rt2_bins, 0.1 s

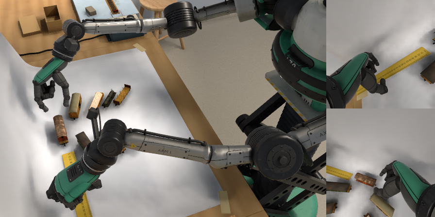R 733 -212 72, -1 44 -90, 100 0 -1, 26, tips 15 18 124, 15 75 125, 6 43 74, -10 40 66, -22 39 60. L 725 71 31, -1 -3 -100, -100 -4 1, 28, tips 16 -17 107, 16 -77 108, 6 -44 74, -10 -40 66, -21 -39 60. Camera 669 494 723, -25 -65 -72, -94 35 1

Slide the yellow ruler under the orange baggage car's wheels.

0 128 128 128 128 128 128 186 128 128 128 128 128 128 128 128 128 128 128 128 128 128 128 128 128 127 128 128 128 179 128 128 128 128 128 128 128 128 128 128 128 128 128 128 128
